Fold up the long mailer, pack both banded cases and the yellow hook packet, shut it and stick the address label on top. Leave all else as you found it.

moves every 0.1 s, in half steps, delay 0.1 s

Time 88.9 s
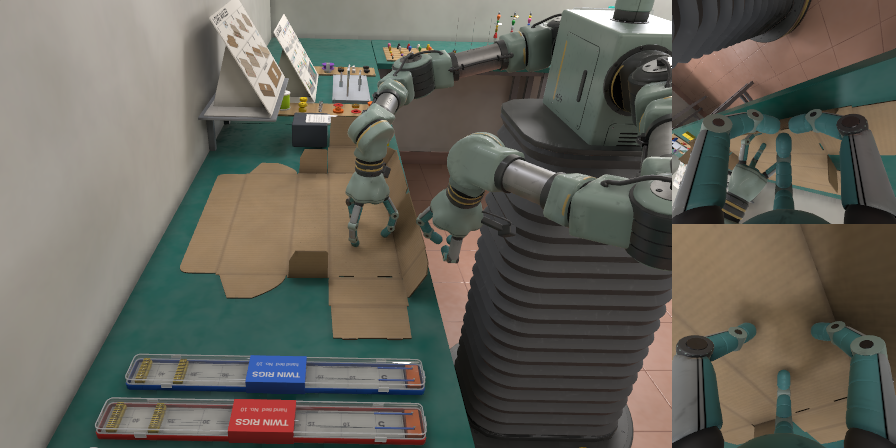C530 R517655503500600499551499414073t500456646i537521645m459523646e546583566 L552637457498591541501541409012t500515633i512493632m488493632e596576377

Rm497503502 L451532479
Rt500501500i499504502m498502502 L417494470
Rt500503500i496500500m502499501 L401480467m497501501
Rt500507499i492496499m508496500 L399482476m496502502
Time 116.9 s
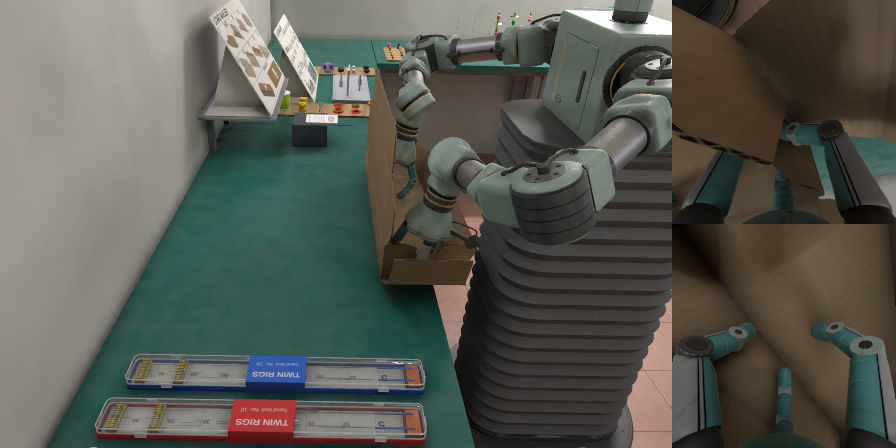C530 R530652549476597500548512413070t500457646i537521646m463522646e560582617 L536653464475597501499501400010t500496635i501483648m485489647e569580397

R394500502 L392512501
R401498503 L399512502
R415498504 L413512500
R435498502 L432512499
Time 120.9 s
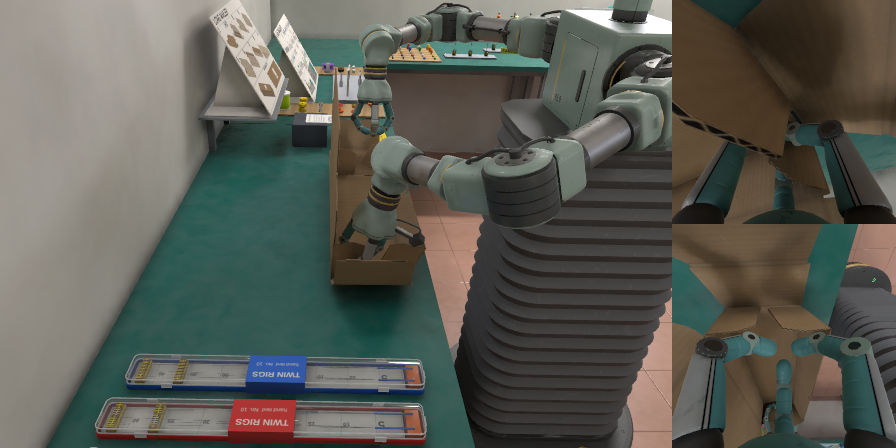C530 R525629587500598482586491449019t500482632i515509633m485509632e580565641 L512653465475597501499501400010t500496634i500483648m484490647e561579406

hold
hold
hold
R496518492484496500500
R492536488472494500500
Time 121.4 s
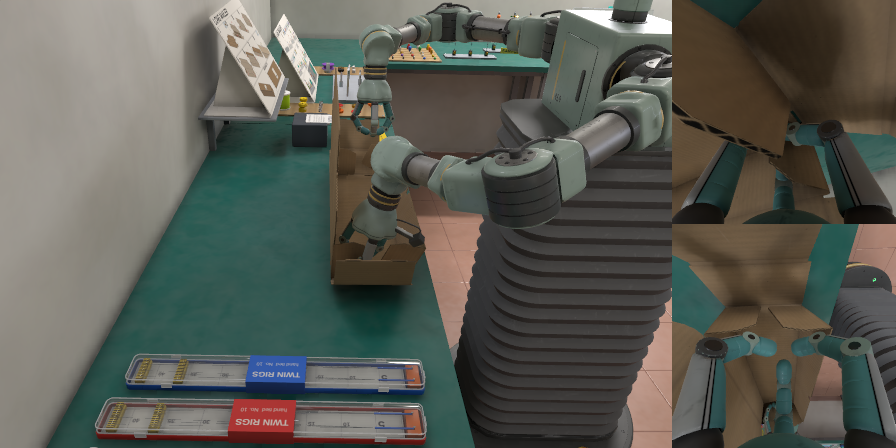C530 R525629587500598482586491449019t500482632i515509633m484509632e580565641 L512653465475597501499501400010t500496634i500483648m484490647e561579406

R492546491469494501500e515538507
R492542494474498500500e508528503
R489532494e500520497
R483526489492500501500
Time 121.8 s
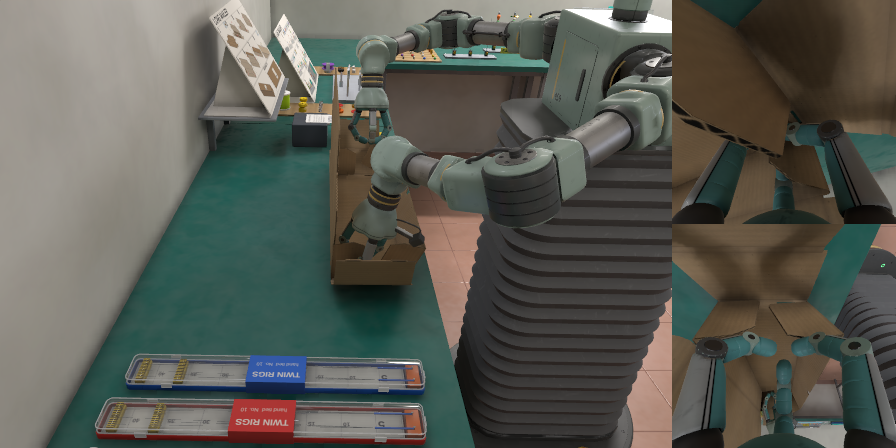C530 R524636585501595468587484454019t500482632i515509633m484509632e582569642 L511653465475597501499501400010t500496634i500482647m484490647e561579406

R477520487
R474522485i503501502
R474524485
R477528487503500500500i506502504
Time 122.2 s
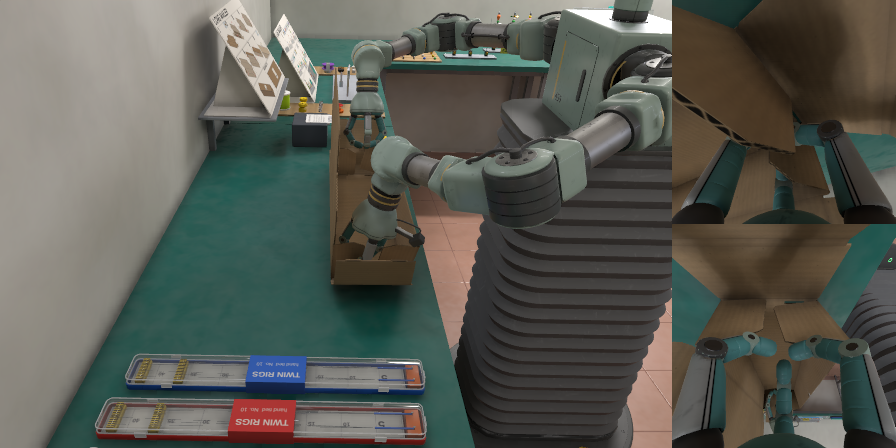C530 R520638584501594466587483454016t500482632i511508629m484509632e580571640 L512653465475597501499501400011t500496634i500483648m484490647e561579406

R483528489511500496500i508502505
R491524493520500491500i508502506
R497520495527500485500t500499501i510503507
R501520496527498485500t500497502i511504508
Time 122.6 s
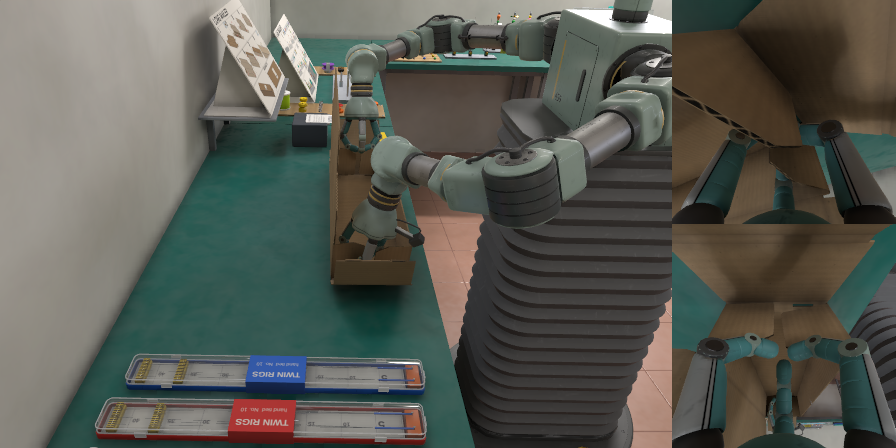C530 R517641583502596471587483453015t500484631i511507628m484509632e575572637 L512653465475597501499501400010t500496634i500483648m484490647e561579406

R504518495520498488500i512505508
Rt500495503i513506509
Rt500495504i513507509
Rt500494504i514508509
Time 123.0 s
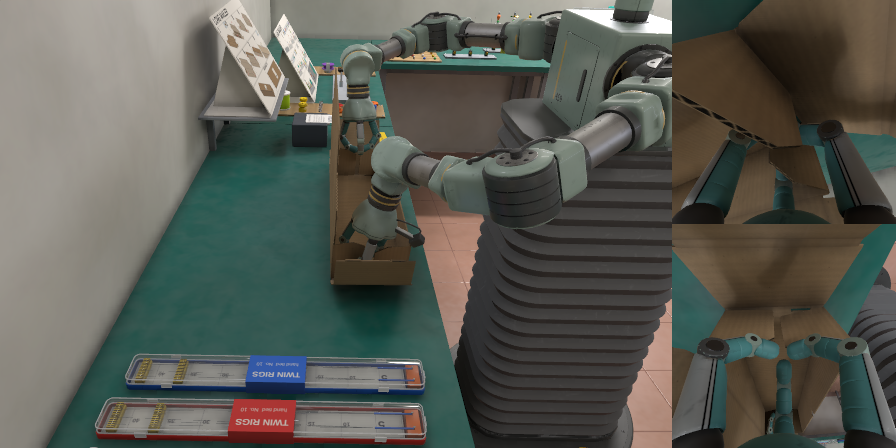C530 R517641583507598480586484452014t500485630i512506629m484509632e570570632 L512653465475597501499501400010t500496634i500483648m484490647e561579406

Rt500493505i515509510
Ri516509510
Rt500493505i517510511
R506516499t500494503i518511511 L502508497
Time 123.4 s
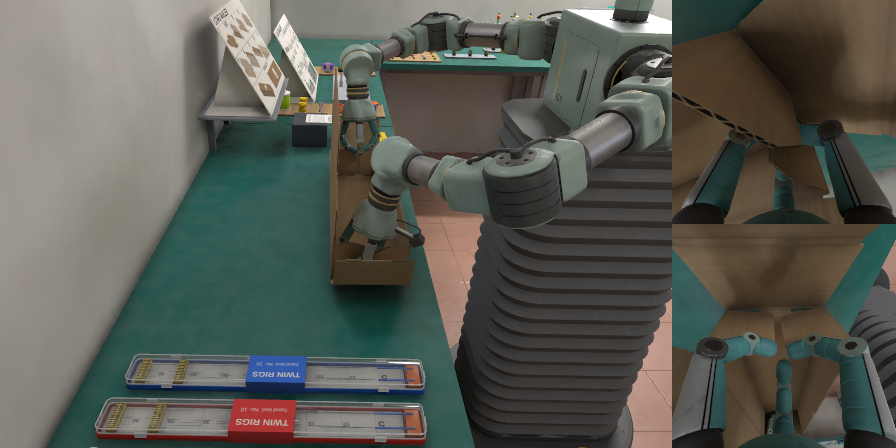C530 R517641583507598481586484452016t500483632i512506629m484509632e570570632 L512653465475597501499501400011t500496634i500483648m484490647e561579406

Rt500494503 L502504497
Ri519512511 L501500496
R507516501501500498500i520512512 L501496498
Ri521513512 L501496498
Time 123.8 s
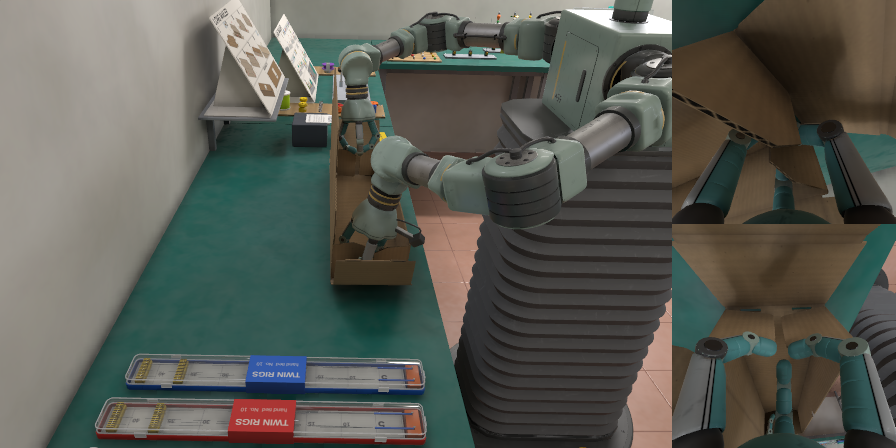C530 R516641582508598481586483452017t500482632i513507630m484509632e570570632 L512653465476597501499501400010t500496635i500483648m484490647e561579406

Rt500494504
Ri521513511
Ri522513511
hold
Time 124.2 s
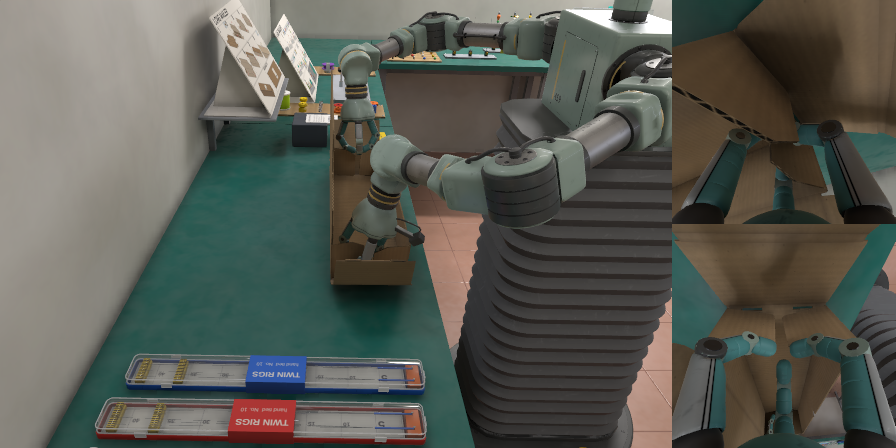C530 R516641582508598481586484452018t500482632i513508632m484509632e569569632 L512652465476597501499501400010t500497635i501483648m484490647e561578406

Ri523512511
R512520504 Lt500501500i499517487m517511484
L502498501t500533510i493520479m522513480
Ri523513510 L502492501t500538510i490521477m524515477
Rt500495504i523513510 L502476501t500523505i489516482m521512481
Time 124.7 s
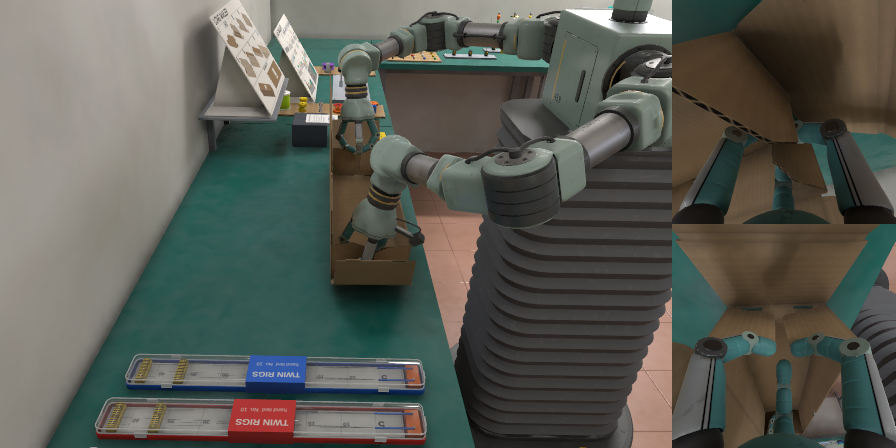C530 R516640582508598481586484452019t500482632i514509632m484509632e569569632 L512653464476597501499500400003t500506639i501490641m490494641e561578406

Ri523513510 L500458503t500510501i499501490m506497490
L500436503t500502500i502496492m501492493
Ri523512510 L503416505500502500500t500508496i511490500m490486501e494444495
L520386498502508501500t500501491m490489503e506432479
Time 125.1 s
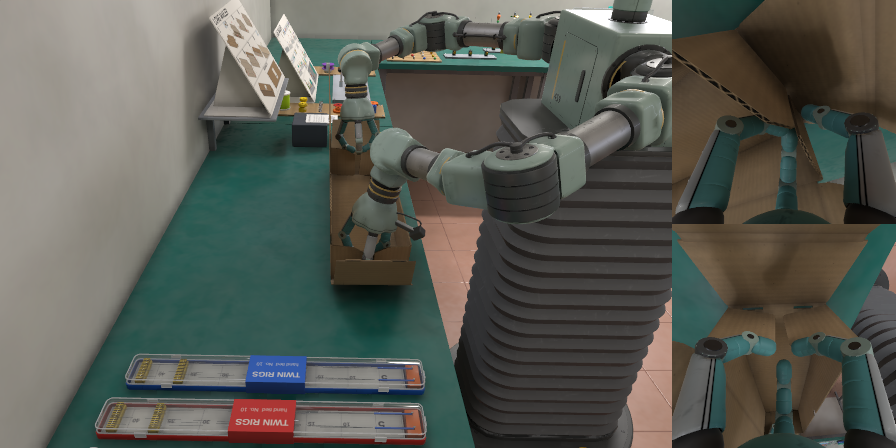C530 R516640582508598481586484452020t500481633i515509633m484509632e569569632 L511648464476597500499500400013t500532645i506499630m494502630e561576405

L534364486504520501500t500490489i508495503e525422459
L540354465512540501500t500487492e553424430
Rt500496504 L535360446517560501500
L524390422522574502500t500493499
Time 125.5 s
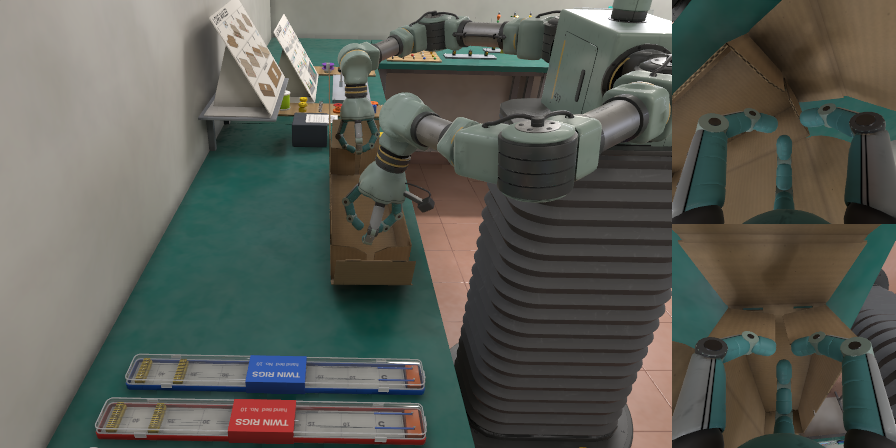C530 R516640582508598481586484452020t500481633i516509633m484509632e569569632 L515630463476597504491502400024t500526634i515492632m485492632e564565400

Rt500496503 L514420402524582501500t500496499i498501499m503501499
L505452381524584501500t500495497i494503496m506503496
Rt500494504i520512509 L500476368524584501500t500498500i501500500m500499500
L499494359525582504500i502499501m498499501
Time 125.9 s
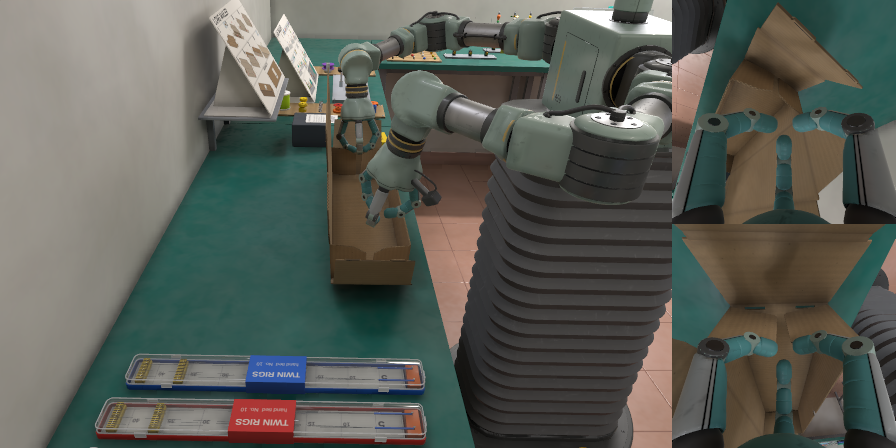C530 R516640582508598481586484452020t500483632i518509634m484509632e569569632 L518616450481595524453513412017t500519632i513492631m487492631e578559386

Rt500493504i519512508 L500504358525580504500
Ri518512508 L500532362526570505500
L501568370528556504500
Ri517511508 L502608392529538505500
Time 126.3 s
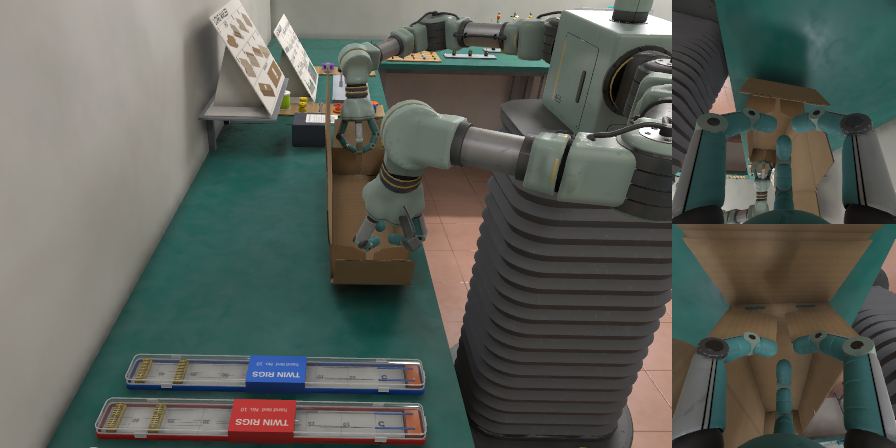C530 R516640582508598481586484452021t500483632i518510634m484509632e569569632 L518616429494591541423522440019t500518633i515491632m485491632e588561380

Rt500493505 L502638417530520504500
Ri517510508 L503654461530508504500
Rt500492505i516509508 L502660504529502502500
L503628525522500502500
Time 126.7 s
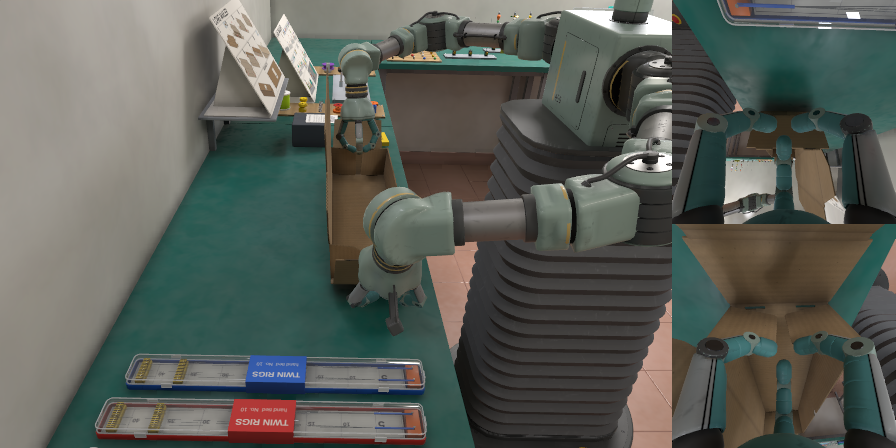C530 R516640582508598481586484452021t500483632i517510634m484509632e569569632 L518634415500583556414529458019t500518633i515491632m485491632e587570381

Ri515509508 L503582525
L503538515506500502500
Rt500492506i515508508
Rt500491506i514508508
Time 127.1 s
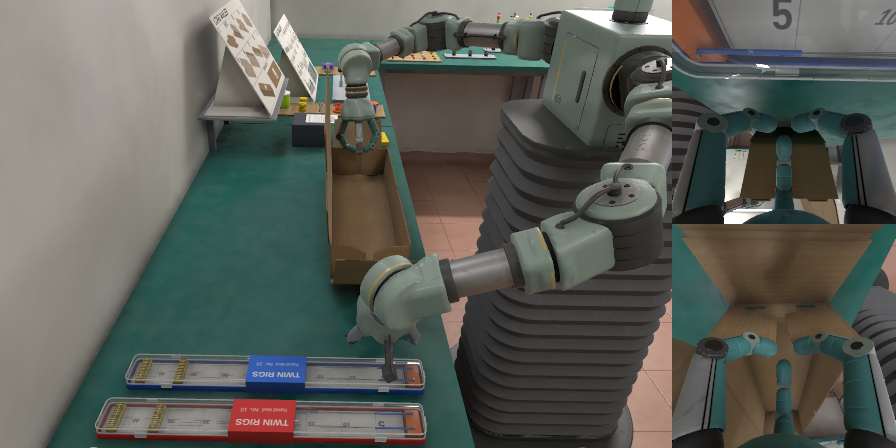C530 R516640582508598481586484452021t500483632i517510634m484509632e570569632 L518650418500577564414533461019t500518633i515491632m485491632e584580384

hold
Ri514507508 L501496506t500502500i502499500m498499500
L495500526503500500500t500510500i509495500m491495500
Ri514507508 L487506556508500499500t500513501i511494500m489494500
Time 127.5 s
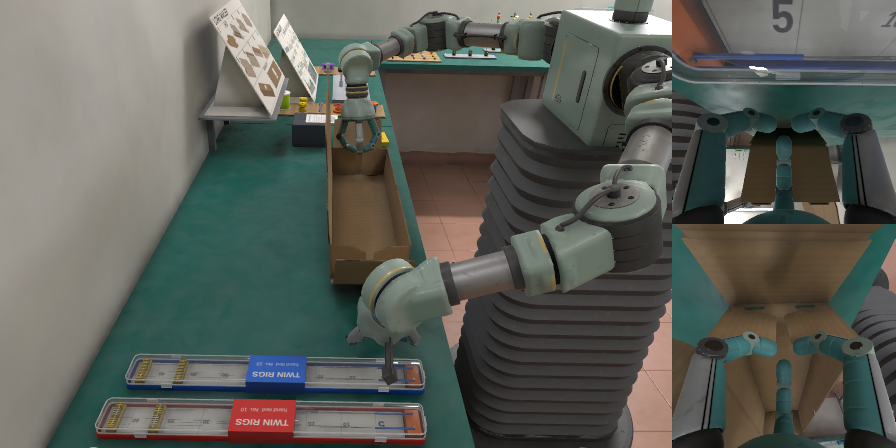C530 R516640582508598481586484452020t500483632i517510633m484509632e570569632 L518651418500577564414532461020t500518633i516491632m485491632e585580384

Rt500491506 L485508580t500510501
Ri513507507 L490508589t500504500
L497500584504500501500e487504510
L500494574509500502500t500500499
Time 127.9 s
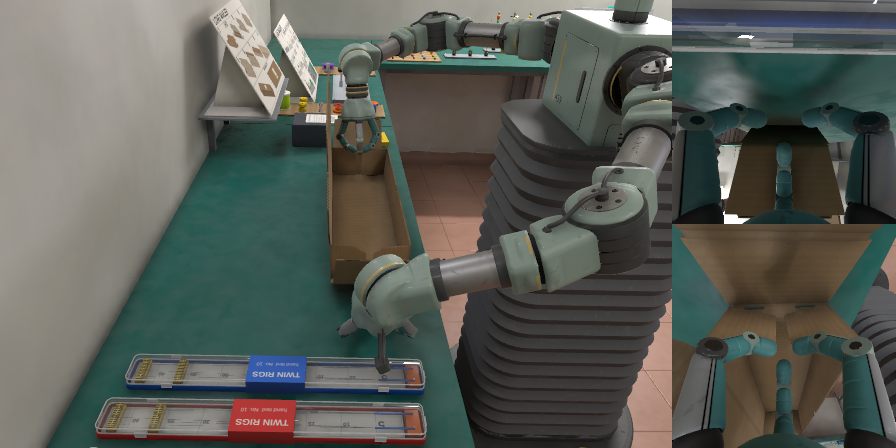C530 R516640582508598481586484452020t500483632i516509633m484509632e570569632 L516652427500574567414534462044t500530633i526486632m474485632e582582387

L501482570520500501500
Ri512507507 L502470568531500499500
Rt500490507 L500460574536500500500
L501454580533500500500
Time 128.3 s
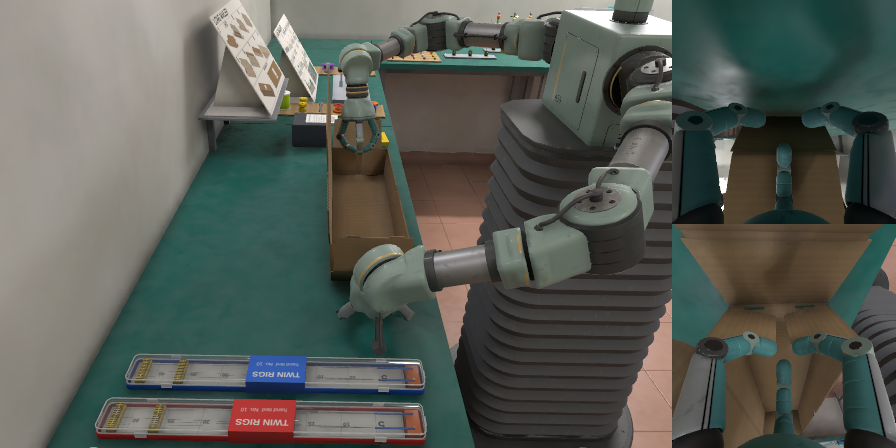C530 R516640582508598481586484452020t500482632i516509633m484509632e570569632 L516651438500569573414536465044t500530632i526485632m474485632e581583387

L500450581
L502448578508500499500
Ri512506507 L501450572494500501500
Ri511506507 L501456567484500500500m500499501
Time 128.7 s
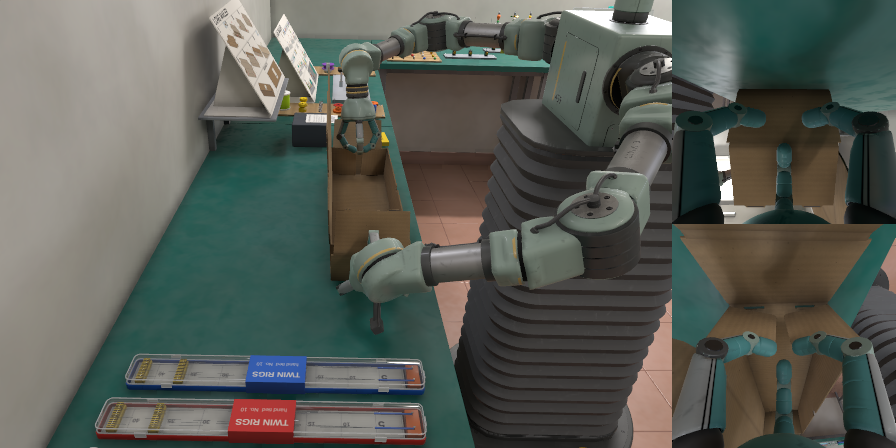C530 R516640582507598481586484452020t500482632i516509633m484509632e570569632 L516644449500558581414541471044t500530632i526485632m474485632e581585388

L501468560474500500500
L502478552467500500500
Ri511506506 L501488544462500500500
Rt500489507 L501498534454500500500
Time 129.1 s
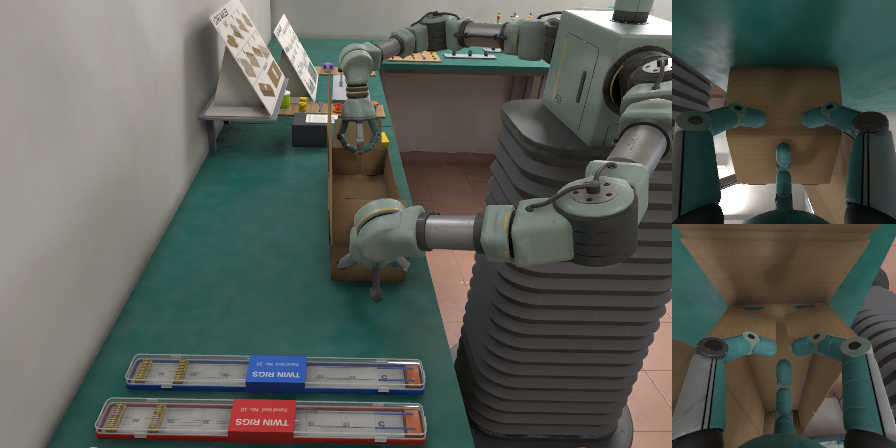C530 R517640582508598481586484452020t500482632i516509633m484509632e570569632 L516638458500566575414538467044t500530632i526485632m475485633e579580388

L500506526450500502500m498499501
L501512518446500501500m497498502
L502516514446500501500m496498503
L501520511444502499500m495498503
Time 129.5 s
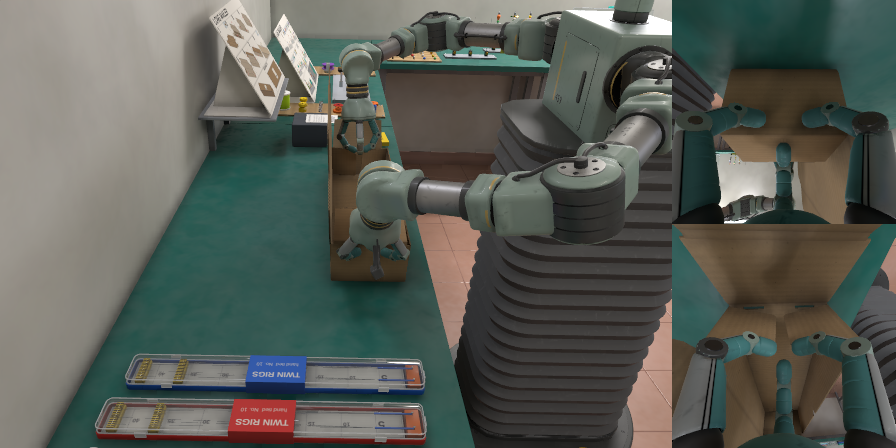C530 R517640582507598481586484452020t500482632i516509633m484509632e570569632 L516639462500582557414529459042t500530632i526485632m477486630e574574391

L501524511444500499500m495497504
L501526508444500499500m495498504
L499526507444500499500
L501528506444500499500
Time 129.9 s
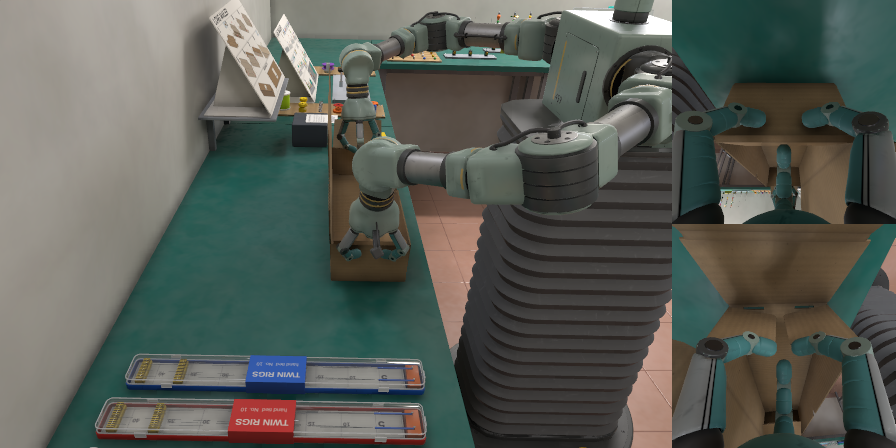C530 R517640582507598481586484452020t500482632i516509633m484509632e570569632 L516642463500594533413517453046t500530632i526485632m472484633e566568398

L499526502451500510500m501500501
L495524496463498524500m502501500
L492526494479498537500m503501499
Rt500488507 L491532495492500542500t500501501i498501500m502501500
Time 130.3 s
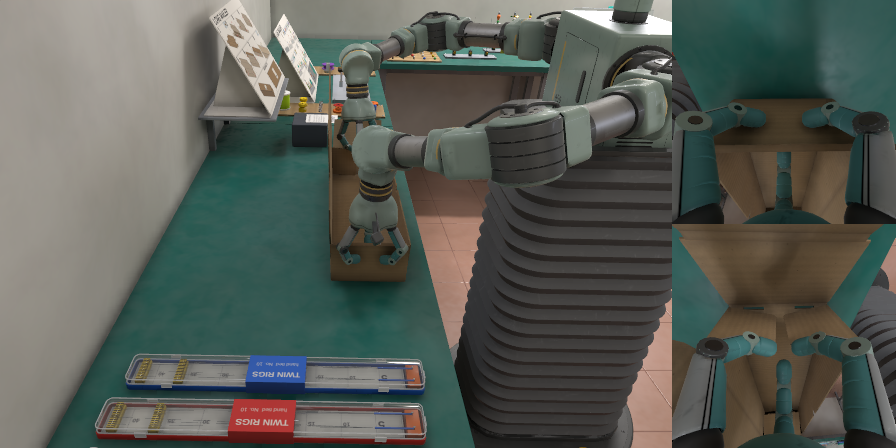C530 R517640582507598481586484452019t500482632i516509633m484509632e570569632 L516646462497600508413501450047t500530632i526485632m470483635e559564406

L492530497500500536500t500498499i495502498m506504498e515520481
Lt500498499
Ri511507506 Li496502498
Lt500500501i502499501m501501499
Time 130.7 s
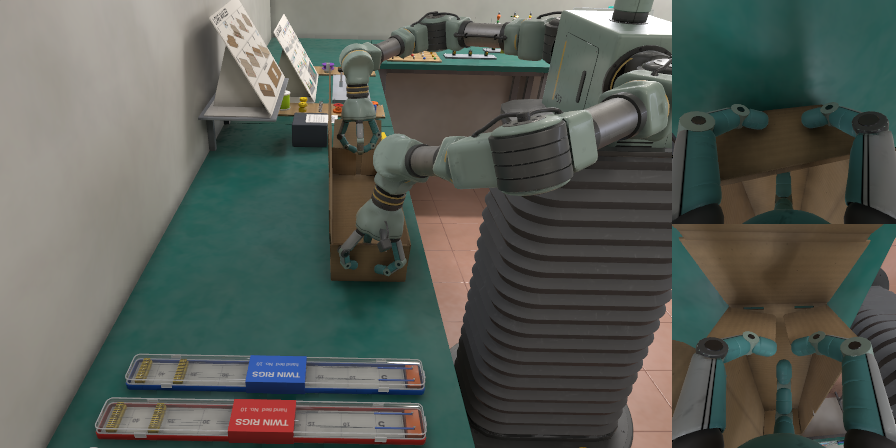C530 R517640582507598481586484452020t500482632i516509633m484509632e570569632 L514651461478597505415483450042t500529632i523487631m474484633e561566403

Lt500502501i504498502m499501500
Lm499501500
Lt500501500
Lt500497500i499501500
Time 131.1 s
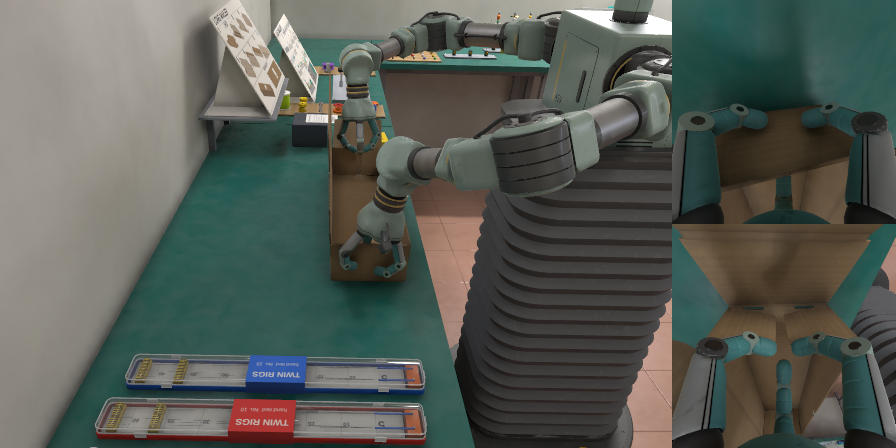C530 R517640582507598481586484452020t500482632i516509633m484509632e570569632 L514651461476597505415482450044t500530633i525486632m473484633e561566403

L497506500499500507500t500494500i496502500
L494514498500500513500t500494500m501500500
L494520498499500514500t500496500i496502500
L494520498t500497500i496502500
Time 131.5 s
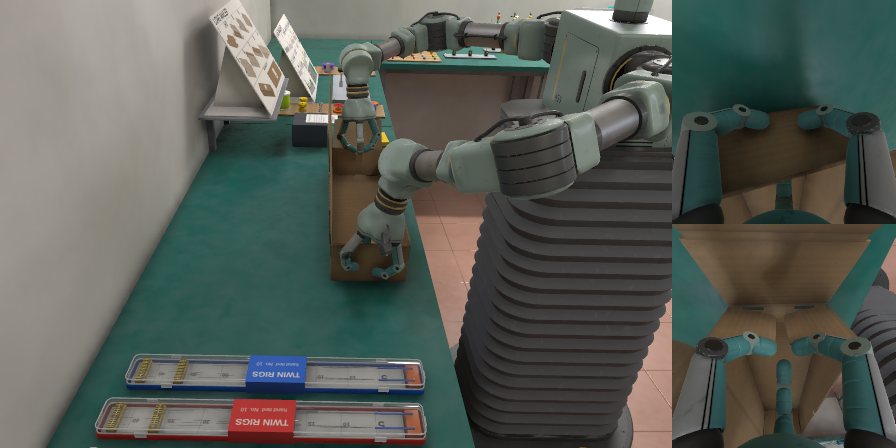C530 R517640582507598481586484452020t500482632i515509633m484509632e570569632 L513652461473596505416479450039t500524633i522487632m473484633e562567403

L497514500t500497500i496502500
L499508502500500503500i496502500m501501500
L500504500t500498500i496503500m499500500
Lt500498500i496503500
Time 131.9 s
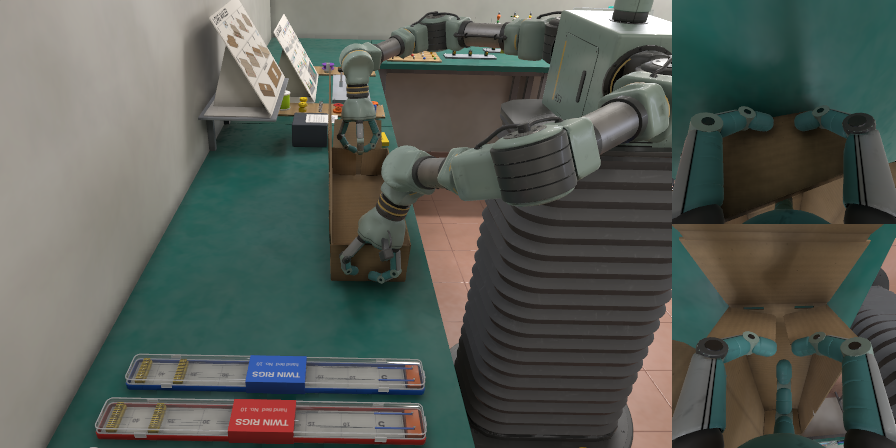C530 R517640582507598481586484452020t500482632i515509633m484509632e570569632 L513654461470595505417476450034t500521633i518489632m472484633e562569403

Lt500497500i496503500
Li496502500m501500500
Lt500497500i496502500
Rt500488506 Lt500497500i496502500
